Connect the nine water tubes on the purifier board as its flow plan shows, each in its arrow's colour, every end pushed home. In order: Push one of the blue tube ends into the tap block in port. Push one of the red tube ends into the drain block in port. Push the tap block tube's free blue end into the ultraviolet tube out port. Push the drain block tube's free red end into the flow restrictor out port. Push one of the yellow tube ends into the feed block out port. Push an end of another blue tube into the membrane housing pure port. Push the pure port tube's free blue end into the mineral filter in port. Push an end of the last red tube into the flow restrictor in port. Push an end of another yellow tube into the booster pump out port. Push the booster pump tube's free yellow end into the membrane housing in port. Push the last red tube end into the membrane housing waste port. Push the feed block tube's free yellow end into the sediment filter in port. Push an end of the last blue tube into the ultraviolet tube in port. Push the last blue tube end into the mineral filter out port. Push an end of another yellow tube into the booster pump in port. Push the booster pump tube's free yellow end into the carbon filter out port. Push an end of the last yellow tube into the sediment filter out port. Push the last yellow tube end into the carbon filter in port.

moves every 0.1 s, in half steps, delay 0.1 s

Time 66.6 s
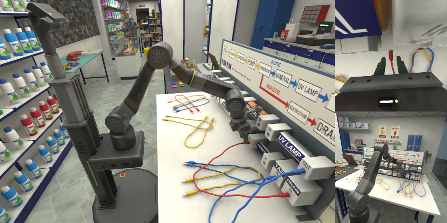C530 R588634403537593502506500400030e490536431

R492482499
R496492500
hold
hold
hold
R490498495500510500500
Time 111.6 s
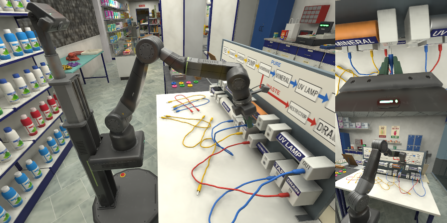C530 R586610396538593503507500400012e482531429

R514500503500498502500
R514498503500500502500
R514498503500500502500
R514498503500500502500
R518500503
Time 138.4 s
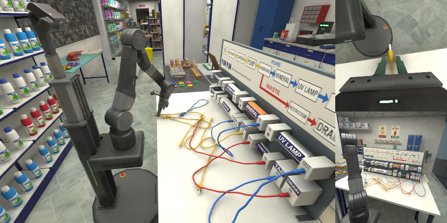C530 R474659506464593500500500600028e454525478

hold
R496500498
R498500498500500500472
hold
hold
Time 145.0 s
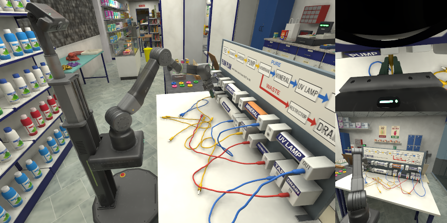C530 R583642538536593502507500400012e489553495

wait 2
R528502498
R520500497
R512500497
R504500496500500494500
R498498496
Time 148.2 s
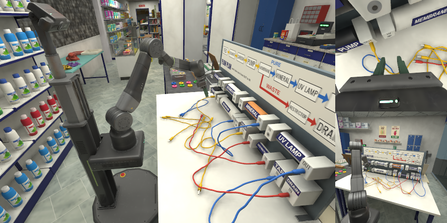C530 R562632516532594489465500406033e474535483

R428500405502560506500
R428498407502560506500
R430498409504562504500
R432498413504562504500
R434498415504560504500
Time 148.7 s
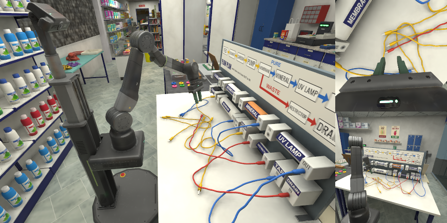C530 R545632494519596478423500437033e465527472

R436498417504560504500
R433500419504560502500
R433500419504560502500
R433500419504560502500
R433502419504560500500
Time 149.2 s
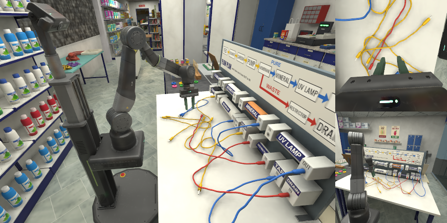C530 R527632472503597476401500489033e456521461

R432506417506560500500
R432510413506558500500
R430514411504556500500
R428518413504554498500
R435526419504546498500
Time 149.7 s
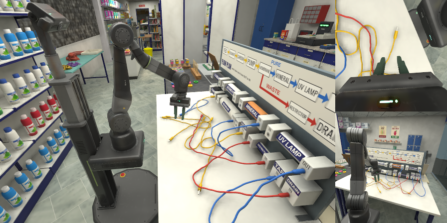C530 R508636448492598483410500544033e445517449

R445534430502536498500
R463532453500520500500
R480526477500506500500
R491518489
R496510496498500500500
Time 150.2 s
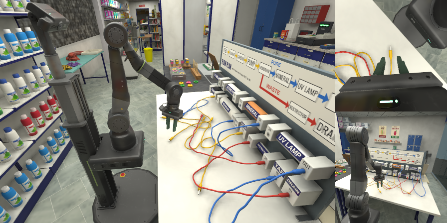C530 R499644437490598486419500559033e444517446

hold
R500500500500500500500
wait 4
R500500500
hold
hold
R500518500492502505500
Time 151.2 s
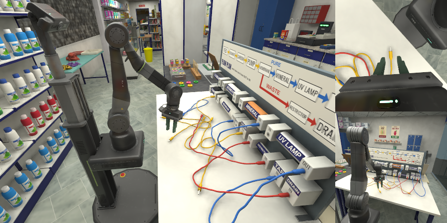C530 R499644437490598486419500559033e445517446

R502538500483504511500
R502554500481504515500
R500558498481502515500
R500548500487502509500
R500534500
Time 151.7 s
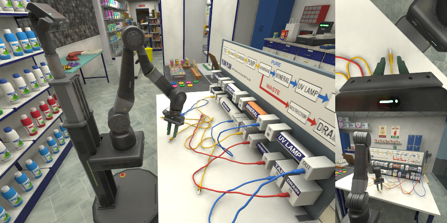C530 R499657437478593471421500561033e466523455

R498516500
R498504500
hold
R498502498500500500467
hold
hold
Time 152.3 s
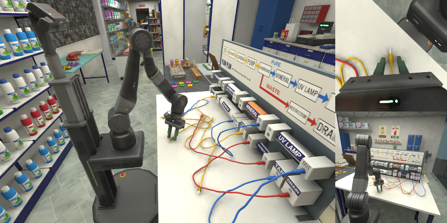C530 R499659437478593471421500561023e468524455

hold
hold
R500502498
hold
hold
R500482498500498500500
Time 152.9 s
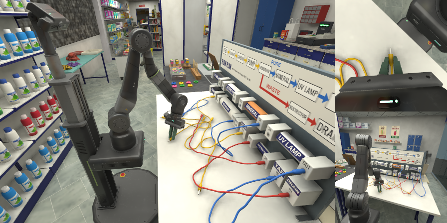C530 R499659437478593471421500561012e468524455

R502456500500496500500
R503428508500486500500
R505406516500476500500
R506394522500468500500
R510390525500462500500
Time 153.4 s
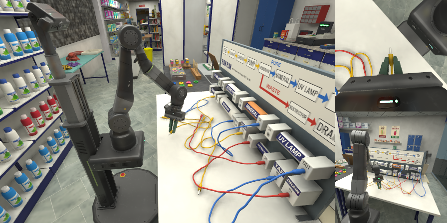C530 R501639440483593468412500547012e447517450

R512388527500458500500
R512388527500458502500
R512390529500460502500
R514390531500458500500
R515394541500456500500
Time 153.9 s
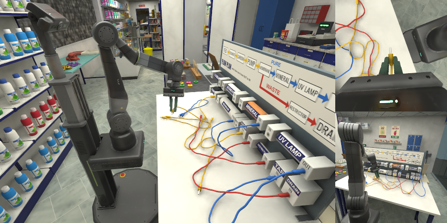C530 R504608448497593464400500509012e427515442

R518402553500454500500
R525416570500450502500
R528428584500448502500
R532444594500450500500
R531454602502450500500
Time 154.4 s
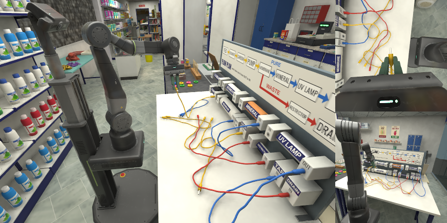C530 R510587466512593466406500467012e426515441

R531462606502450500500
R533464608500452500500
R533466608500452500500
R533466608502450500500
R531466606502450500500
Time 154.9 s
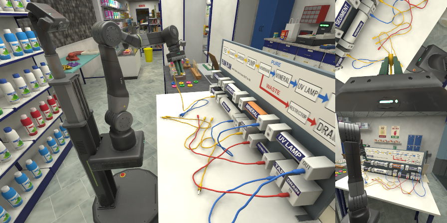C530 R520575499527593476435499424012e435516452

R531466606502452500500
R531464608502452500500
R529464608502450498500
R531468606502450498500
R535482599500452500500
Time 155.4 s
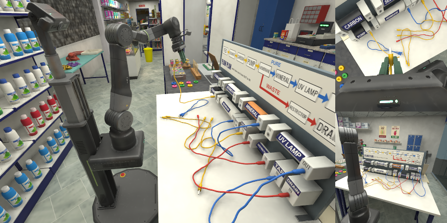C530 R528566529535593491477500403012e444520468

R548528563500462500500
R559572522502474498500
R559596486502486498500
R554606470502494498500
R553608464500496498500
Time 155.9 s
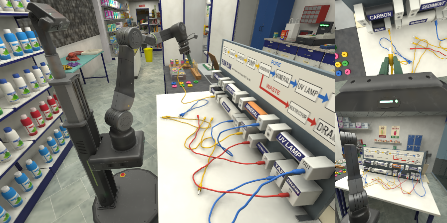C530 R542582536536593499498500400012e453524475

R550606465500496500500
R550606467500496500500
R552606466500494498500
R552602466500494498500
R550600467500496498500
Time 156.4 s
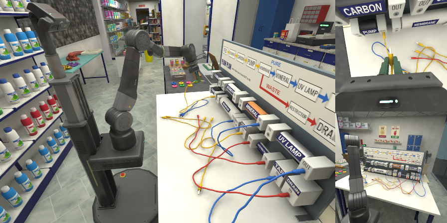C530 R557612527537593501503499400012e464529478

R548600469500496498500
R548596469
R550580475502498500500
R549562485502498500500
R539540493
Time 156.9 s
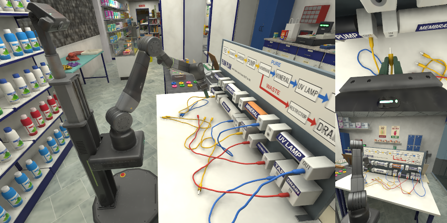C530 R571637521537593502506500400012e479538483

R526522498
R516508499
R508502499
R502500498
hold
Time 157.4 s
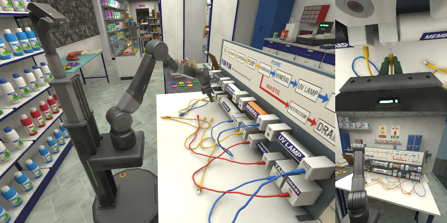C530 R577642520537593503507500400012e483542484

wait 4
R496496496
hold
hold
hold
R506498498500498500500
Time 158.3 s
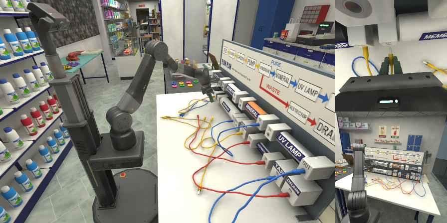C530 R577642520537593503506500400012e483541484

R512496499500496500500
R514498499
R514498501
R514496501500500502500
R514498499
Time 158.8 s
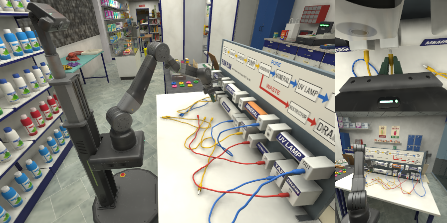C530 R580642520536593503508500400012e486544485

R518498499
R522500498500500496500
R524500498500500494500
R528500498501500492500
R532500498
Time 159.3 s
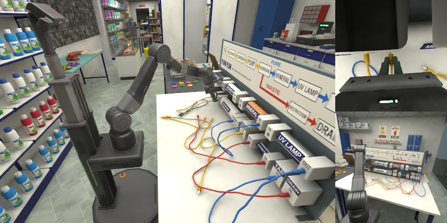C530 R583642521536593502508499400012e488546485

R536502499
hold
hold
hold
hold
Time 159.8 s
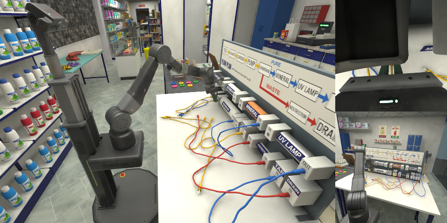C530 R584642521535594502508499400012e489546486

R520500497
R510500497
R502500496502500494500
R496498496
R496498496
hold
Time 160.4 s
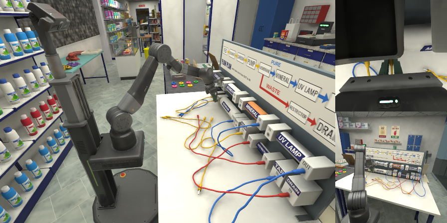C530 R584642521537593503508500400012e487545485

hold
R496498496500500500518
hold
hold
hold
hold
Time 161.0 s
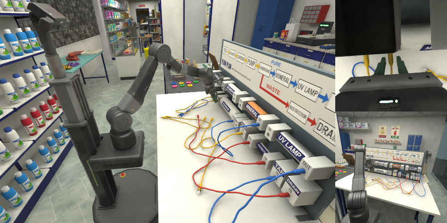C530 R583642520537593503508500400030e487545485

R498498498
R494486498
R484464497
R480454497
R480456497
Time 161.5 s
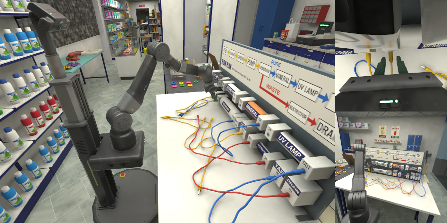C530 R581636520537593503508500400030e483541483

R486470497
R492480497
hold
R498496500
hold
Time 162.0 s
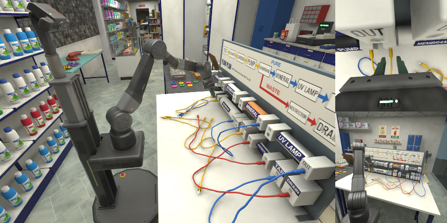C530 R579632520537593503508500400030e481539482

hold
hold
R489498489500490500500
R477498480500478502503
R466496470498466506500
R458498463497456508500
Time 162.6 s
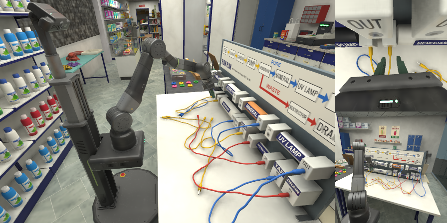C530 R575632517534594508524500403030e479536478

R453498459497448508500
R451498457495444508500
R451498457495442508500
R453498459495440508500
R453498459493440508500
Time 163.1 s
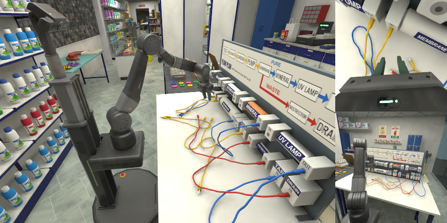C530 R563632507522596519566500424033e473530469

R453498459492442505500
R453496457492442503500
R451500455492444503500
R455508461492450503500
R460518471492456503500
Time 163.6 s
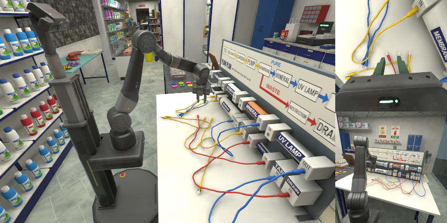C530 R549633494506598519597499474033e469526463

R477524490494474502500
R494524506498490500500
R499518508
R498510504
R498502502
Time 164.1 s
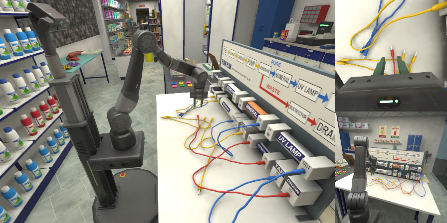C530 R547638494503599517599500486033e471527464

hold
hold
hold
R498514498506498500500
R500534498512496499500
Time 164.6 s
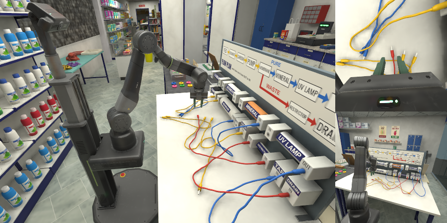C530 R546639494502598519599500487033e472528464

R504554498518494497500
R504564498522492498500
R502562498520492497500
R502552498514496499500
R500538500
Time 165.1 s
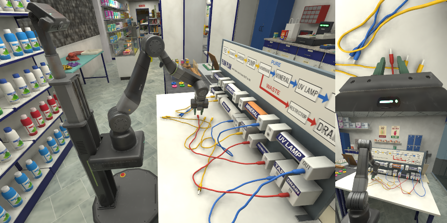C530 R548655494502594535600500492033e482533464

R498526500
R496514500
hold
hold
R498500498500498500467
hold
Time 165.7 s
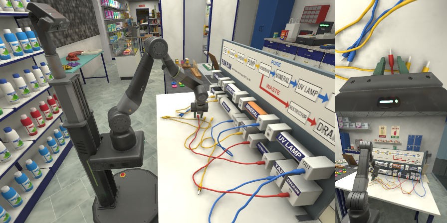C530 R548659494502593535600500493033e484535465

hold
hold
R498500500
hold
hold
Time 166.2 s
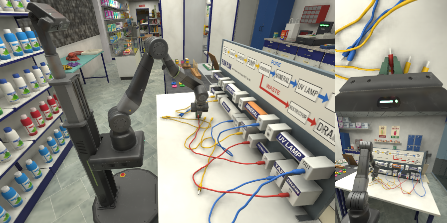C530 R548659494502594535600500493012e484535465

hold
R498480498500502500500
R498458494500506500500
R502436478500518498500
R503424458500534500500
R506420442500546500500
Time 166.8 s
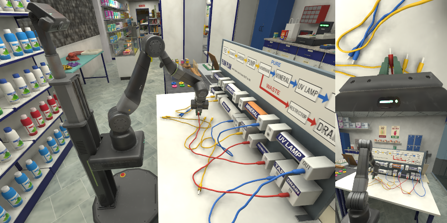C530 R548647489508594535598500479012e475529460

R506424436500552500500
R507426434500552500500
R507426434500552500500
R509430432500554500500
R515442431500554500500
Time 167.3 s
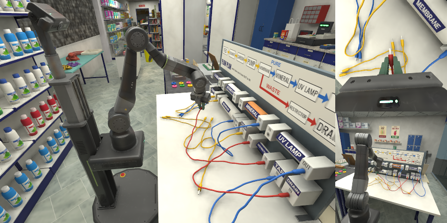C530 R551626471523593527575500434012e459521451

R537474424500556498500
R560504420500556496500
R569514423500558496500
R567514426500556496500
R561536432500550496500
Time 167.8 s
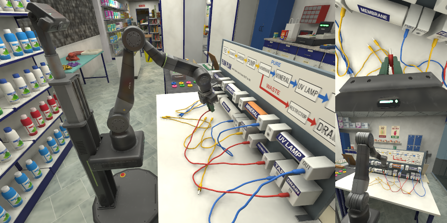C530 R566625450536593512531500405012e465522448

R556562440500542496500
R553568458500530496500
R550560477500516498500
R539540491
R528522498500502500500
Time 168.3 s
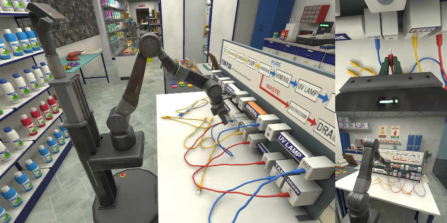C530 R580641440539592503507500400012e483531447

R516508501
R506504502
R500500502
hold
hold
